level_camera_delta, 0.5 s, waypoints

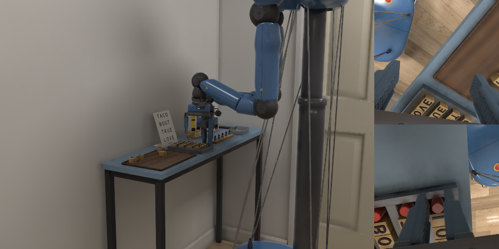R 98 496 2176, 0 100 0, 86 0 -50, 22. L 47 401 1965, -4 100 3, -100 -4 7, 94. Base. Camera 531, 0 18 98, 100 0 0

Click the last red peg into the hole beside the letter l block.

R500486500500500500478 L500500500 B500500500
